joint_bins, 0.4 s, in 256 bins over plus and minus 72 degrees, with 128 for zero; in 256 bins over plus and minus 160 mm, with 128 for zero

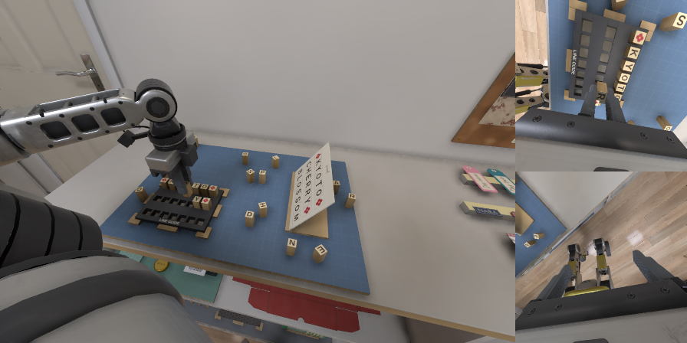R joints 125 52 -90 127 -56 99 -102, 289 -170 264, 0 0 -100, 0 -100 0, 110. L joints 115 102 -113 128 87 -94 142, 280 403 93, 1 0 -100, 91 42 1, 17. Torso joints 350. Base. Head 37 40. Camera 107 51 432, 61 46 -65, 60 -80 0

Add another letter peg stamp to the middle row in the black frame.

128 128 128 128 128 128 128 255 122 128 123 128 123 137 128 0 128 128 128 128 128 128
